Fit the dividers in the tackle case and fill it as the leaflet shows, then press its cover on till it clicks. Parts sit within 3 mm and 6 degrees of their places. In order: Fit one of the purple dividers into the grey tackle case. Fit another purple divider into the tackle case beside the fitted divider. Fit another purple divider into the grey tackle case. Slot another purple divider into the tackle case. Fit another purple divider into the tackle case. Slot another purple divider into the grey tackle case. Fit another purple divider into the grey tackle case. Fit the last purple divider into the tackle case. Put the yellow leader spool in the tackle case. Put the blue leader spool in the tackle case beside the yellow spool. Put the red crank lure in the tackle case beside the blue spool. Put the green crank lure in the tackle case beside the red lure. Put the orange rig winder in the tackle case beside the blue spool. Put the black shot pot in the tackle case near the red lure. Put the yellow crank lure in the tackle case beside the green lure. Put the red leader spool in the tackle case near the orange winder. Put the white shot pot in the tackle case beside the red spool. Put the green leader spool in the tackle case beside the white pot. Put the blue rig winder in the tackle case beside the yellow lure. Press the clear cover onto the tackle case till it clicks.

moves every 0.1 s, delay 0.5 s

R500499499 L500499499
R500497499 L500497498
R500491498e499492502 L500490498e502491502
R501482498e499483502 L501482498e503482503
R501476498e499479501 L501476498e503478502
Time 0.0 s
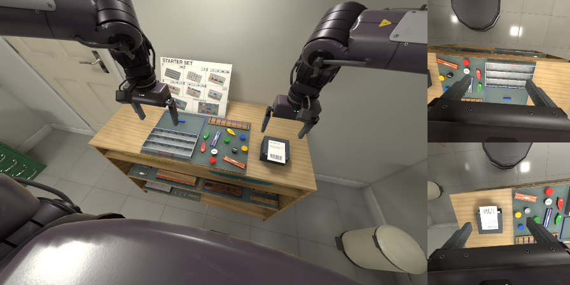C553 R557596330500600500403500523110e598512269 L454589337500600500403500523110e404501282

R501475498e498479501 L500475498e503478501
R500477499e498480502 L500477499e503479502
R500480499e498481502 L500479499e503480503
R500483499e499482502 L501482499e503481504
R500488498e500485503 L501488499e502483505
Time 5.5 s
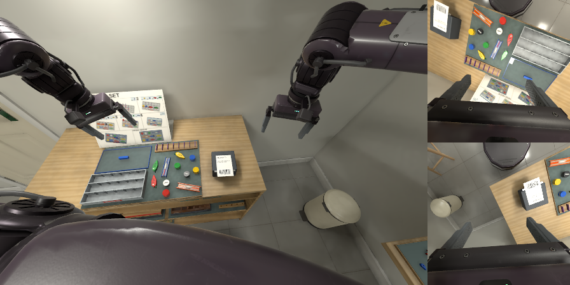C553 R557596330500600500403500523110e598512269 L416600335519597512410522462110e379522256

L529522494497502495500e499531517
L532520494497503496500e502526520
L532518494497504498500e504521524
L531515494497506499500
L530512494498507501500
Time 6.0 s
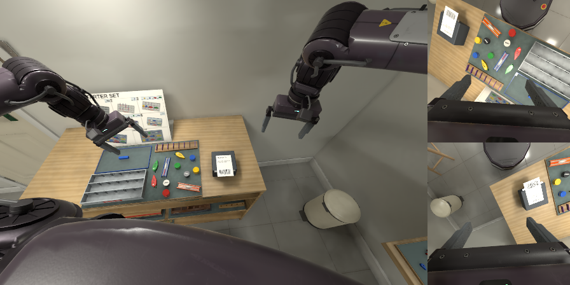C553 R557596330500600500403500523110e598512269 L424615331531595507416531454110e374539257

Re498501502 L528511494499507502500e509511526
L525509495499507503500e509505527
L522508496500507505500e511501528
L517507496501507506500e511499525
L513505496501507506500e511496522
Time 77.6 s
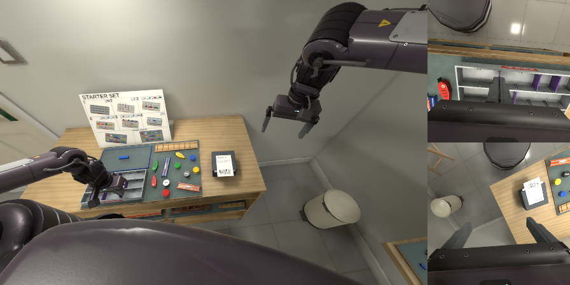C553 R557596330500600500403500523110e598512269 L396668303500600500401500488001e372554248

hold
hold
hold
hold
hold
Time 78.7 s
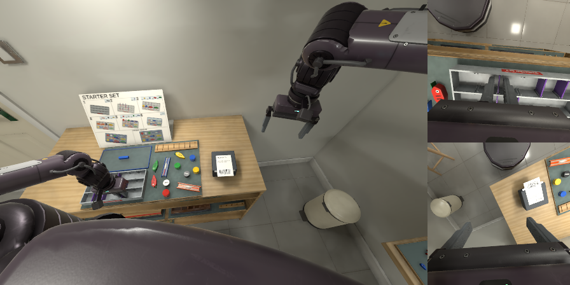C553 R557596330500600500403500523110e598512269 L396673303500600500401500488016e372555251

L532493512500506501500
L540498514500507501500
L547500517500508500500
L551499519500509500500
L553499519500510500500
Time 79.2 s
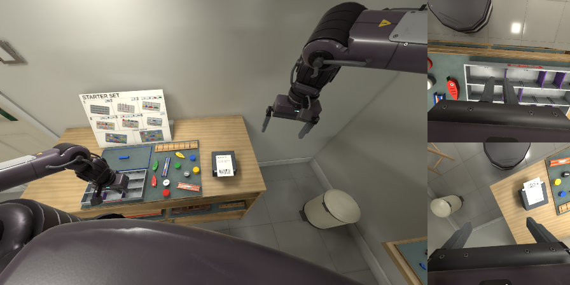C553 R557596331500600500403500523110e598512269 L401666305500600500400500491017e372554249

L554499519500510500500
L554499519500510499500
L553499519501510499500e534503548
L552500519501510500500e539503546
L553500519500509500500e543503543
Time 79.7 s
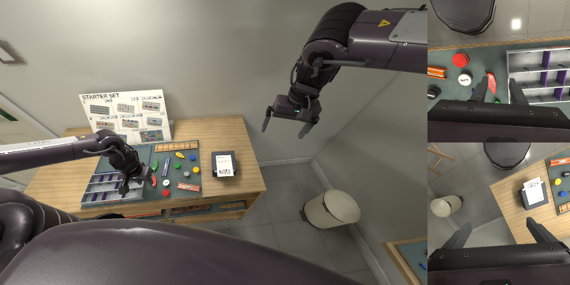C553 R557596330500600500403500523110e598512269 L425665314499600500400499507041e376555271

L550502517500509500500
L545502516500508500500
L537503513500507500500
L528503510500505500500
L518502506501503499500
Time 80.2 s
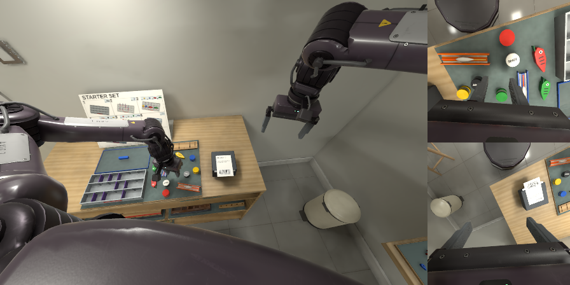C553 R557596330500600500403500523110e598512269 L454665326500600500403500526041e393558299

L511501503501502499500
hold
L501499499500501500500
hold
hold
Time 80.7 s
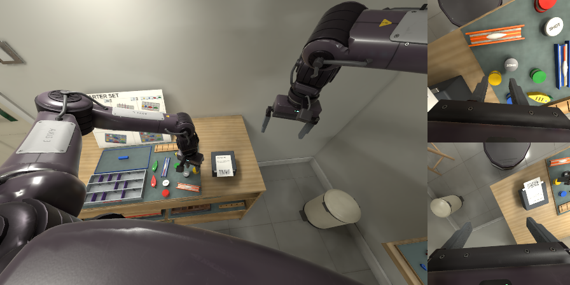C553 R557596330500600500403500523110e597512268 L475667333499600500408500538041e413561313

hold
hold
L499500499
hold
L499499499
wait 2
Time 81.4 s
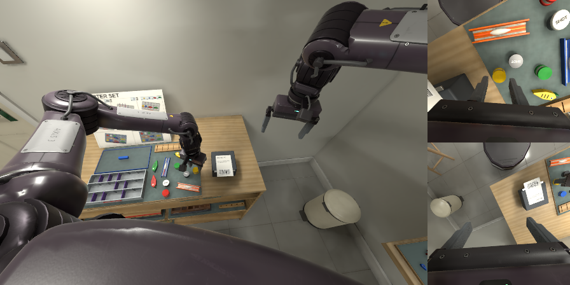C553 R557596330500600500403500523110e597512268 L477667334500600500408500540041e415561314

L500505498
L501510498
L501512499
L500511500500500500494e506504502
L499507498e505501502
hold
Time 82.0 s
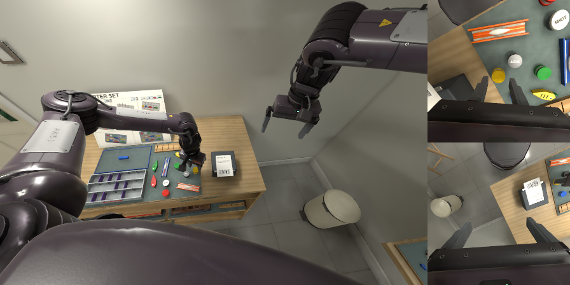C553 R557596330500600500403500523110e597512268 L476667334500600500408500540041e415561314

hold
L500499499500500500494
hold
L500499499500500500494
hold
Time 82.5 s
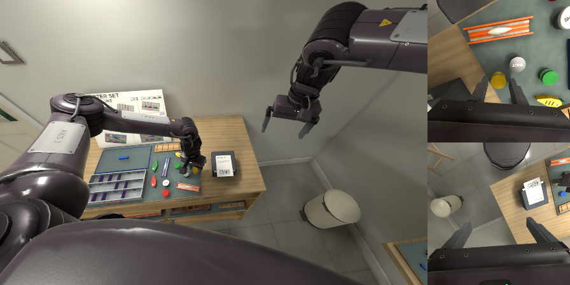C553 R557596330500600500403500523110e597512268 L476673334500600500408500540041e417563315

hold
L500494499
L500487499
L498481498
L495477497
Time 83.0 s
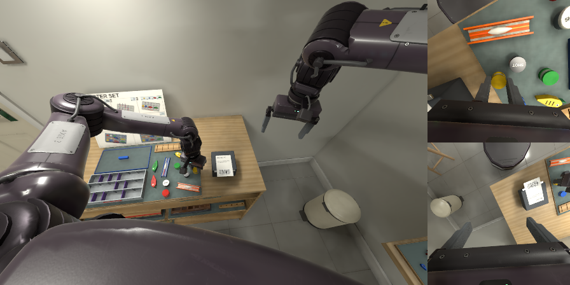C553 R557596330500600500403500523110e597512268 L476673334500600500408500540030e417563315

L487480495
L477485492
L466492489
L457497486e466492478
L448499483
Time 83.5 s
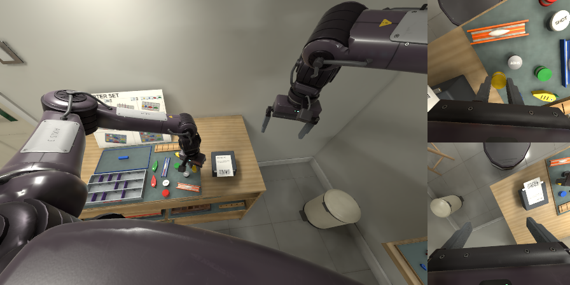C553 R557596330500600500403500523110e597512268 L476667334500600500408500540030e415561314

L443499482
L440500480
L440500480
L440499481
L440499481
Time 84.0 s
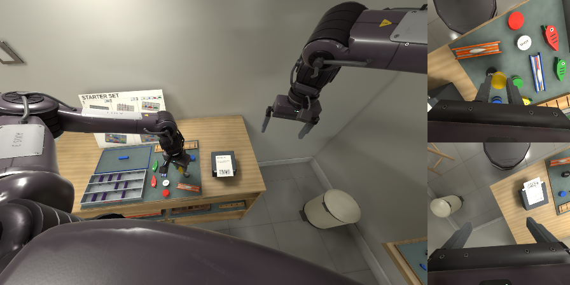C553 R557596330500600500403500523110e598512268 L458662328500600500408500540030e400557306

L439499481
L440499481
L440499481e492502451
L440499481e495503455
L441500481
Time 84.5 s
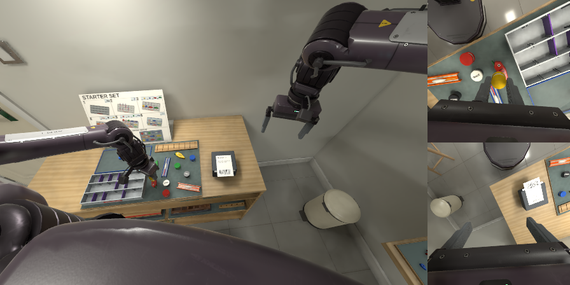C553 R557596330500600500403500523110e598512269 L425662318500600500408500540030e379555278

L441501480
L445502482
L450502484e502500486
L459502487
L469503489
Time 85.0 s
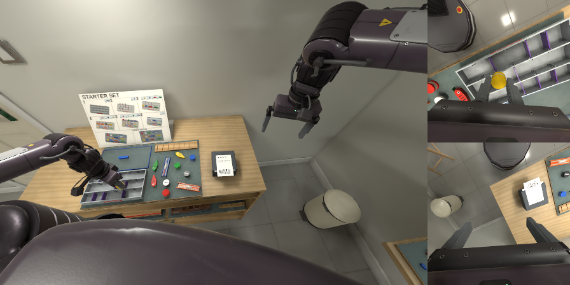C553 R557596330500600500403500523110e598512269 L391661308501600500408501540030e372555249

L479502492
L488501495
L495500497
hold
hold
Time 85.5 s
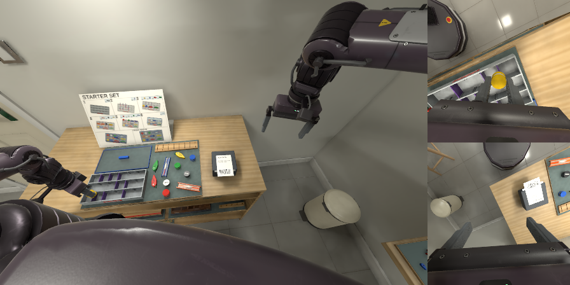C553 R557596331500600500403500523110e598512269 L364663300500600500408500540030e372554238

hold
hold
L502499499
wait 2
L501499499
hold
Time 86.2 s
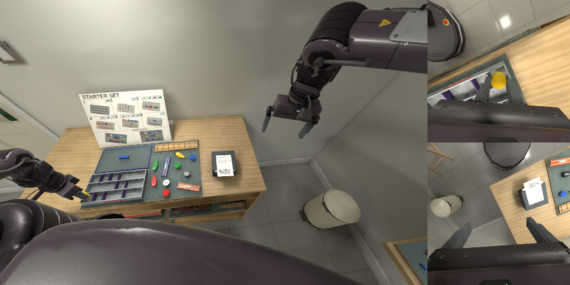C553 R557596331500600500403500523110e598512269 L358664298500600500408500540030e372553238

hold
L500505499501500500508
L500511500
L500511500
L500508499
L500505498
L501501498500500500510
L501499498500500500508
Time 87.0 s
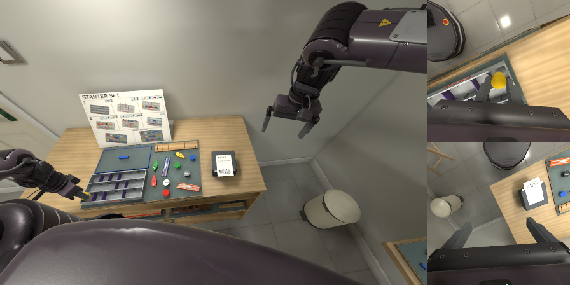C553 R557596331500600500403500523110e598512269 L359665298500600500408500540030e372553238

L501499499
hold
hold
hold
hold
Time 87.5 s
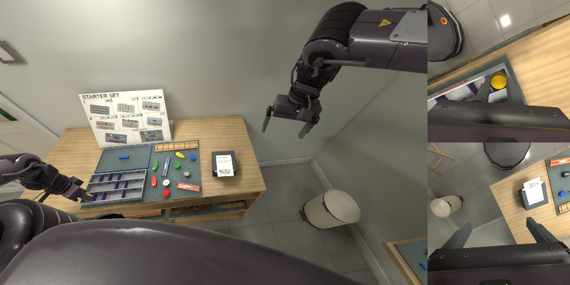C553 R557596330500600500403500523110e598512269 L359669298500600500408500540036e372554240

hold
L503498500
L504497500500500500462
L503497500
hold
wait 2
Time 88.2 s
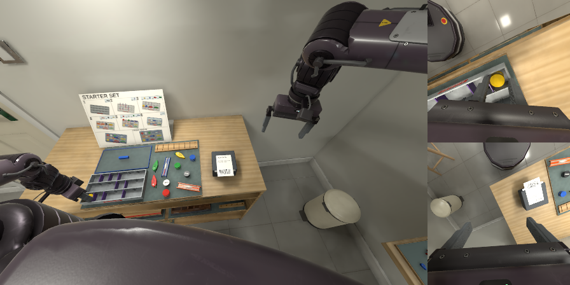C553 R557596331500600500403500523110e598512269 L359669299500600500408500540038e372554241

hold
hold
L501502499
L501505499
L501505499
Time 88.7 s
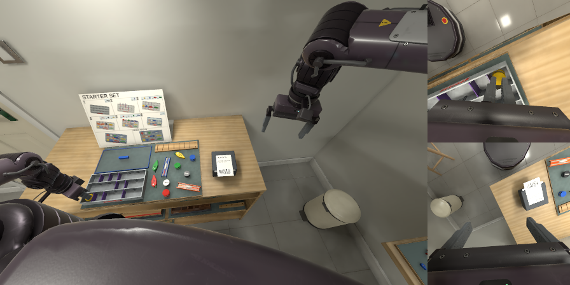C553 R557596330500600500403500523110e598512269 L360669299500600500408500540003e372554241

L501503499
hold
hold
L499500498
L498500498
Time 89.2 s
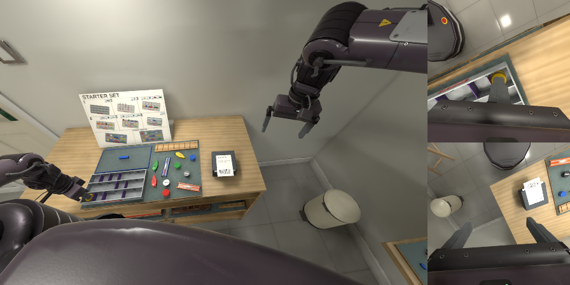C553 R557596331500600500403500523110e598512269 L360671299500600500408500540000e372554242

L497500497
L497500497
hold
hold
hold
hold
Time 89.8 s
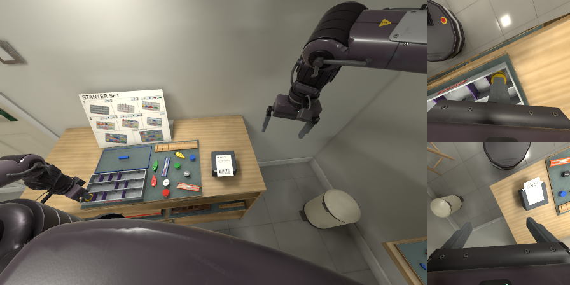C553 R557596331500600500403500523110e598512269 L359671299500600500408500540000e372554242

hold
L500499499
L500496499
L501491499
L503485500
L506483501e501500493
L514485505e501502495
L522488510
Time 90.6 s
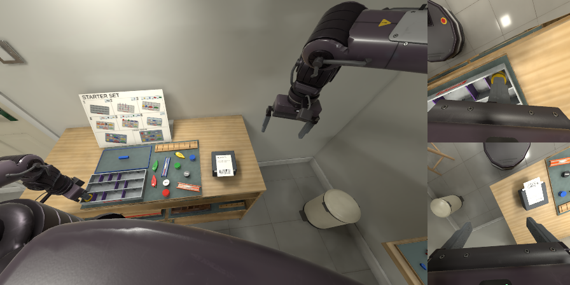C553 R557596331500600500403500523110e598512269 L358671299500600500408500540000e372554242

L531494514
L540498519500500500540
L549499523500500500540
L556499525500500500540
L558499526500500500540
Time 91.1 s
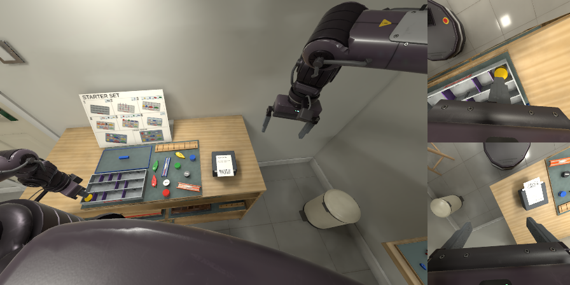C553 R557596331500600500403500523110e598512269 L361664300500600501408500540000e372554239

L559499526500500500540
L559499526500500500540
L559499527500500500540
L558499527500500500531e520499557
L558499527e526499556
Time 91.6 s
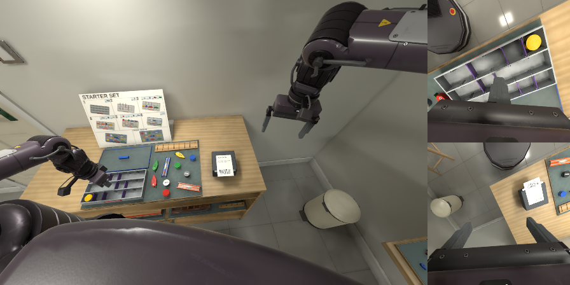C553 R557596331500600500403500523110e598512269 L385663312500600500408500540000e372554249

L558499527e532499555
L559499526e537502551
L558499527e541503547
L558502525e545504543
L554503524e545506536
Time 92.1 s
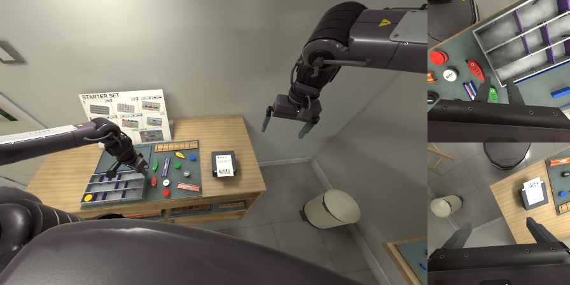C553 R557596330500600500403500523110e598512269 L417663327499600500408500540039e378555277

L549504522e544507529
L541505518e538507521
L532505514e533507516
L520504509
L512501505
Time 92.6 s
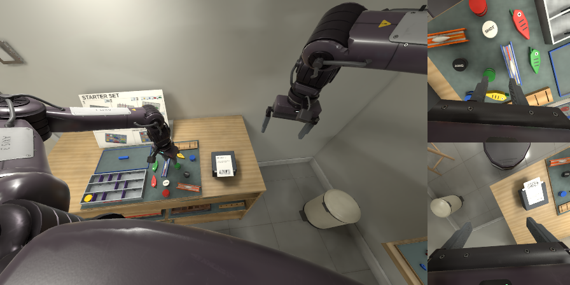C553 R557596330500600500403500523110e598512268 L449664343499600500408500540041e399556304

L505500501
L501500499
hold
hold
hold
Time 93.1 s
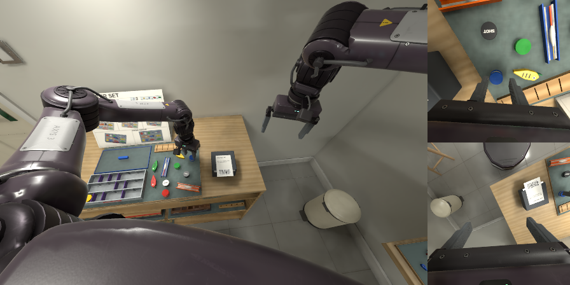C553 R557596330500600500403500523110e597512268 L469667352499600499408500540041e417559315

L500499499
L499499499
hold
L499499499
hold
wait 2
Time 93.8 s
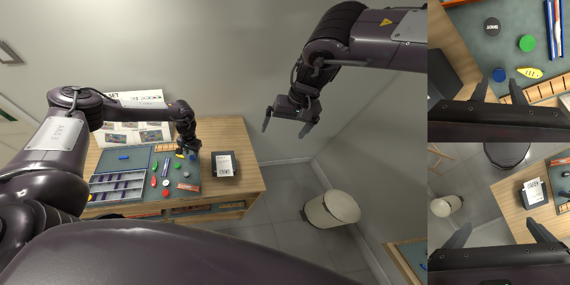C553 R557596330500600500403500523110e597512268 L471667353500600500408500540041e418560316

L500505498
L501510497
L501512497
L500511499501500500494
L500507499
hold
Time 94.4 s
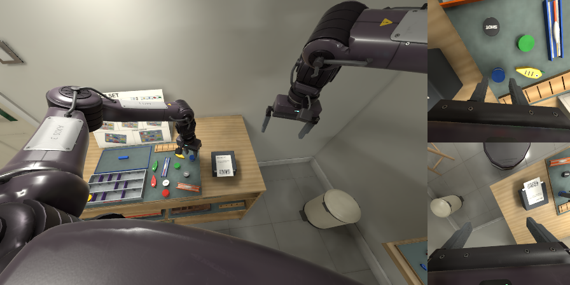C553 R557596330500600500403500523110e597512268 L470667353500600500408500540041e418560316

hold
L500498499500500500494
hold
L500499499500500500494
hold
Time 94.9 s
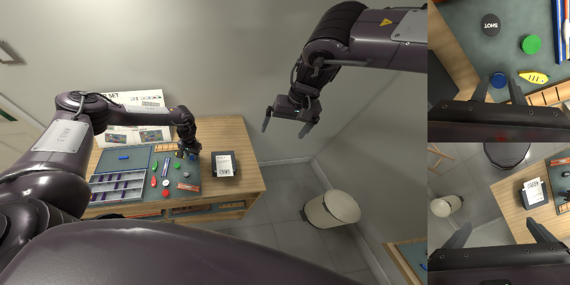C553 R557596330500600500403500523110e597512268 L470673353500600500408499540035e420563316

L500498498
L500494498
L500487499
L498481498
L495478496
L488480493e488489496
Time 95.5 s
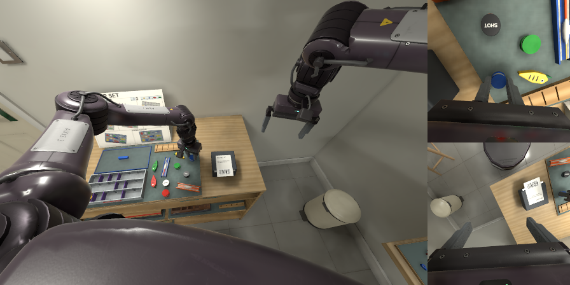C553 R557596330500600500403500523110e597512268 L470673353500600500408500540030e420563316

L481484488e483489493
L471491483e476493488
L463497480
L456500476
L450500473
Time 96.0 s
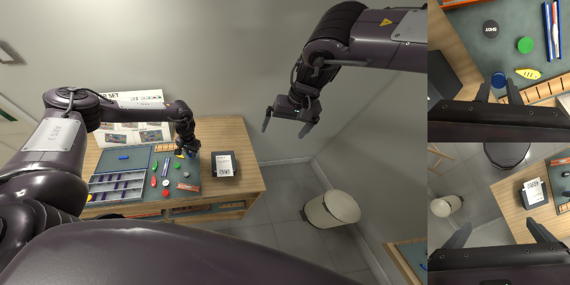C553 R557596330500600500403500523110e597512268 L469665352500600501408499540030e416559315

L448500472
L448499472
L449499472
L449499471
L449499471
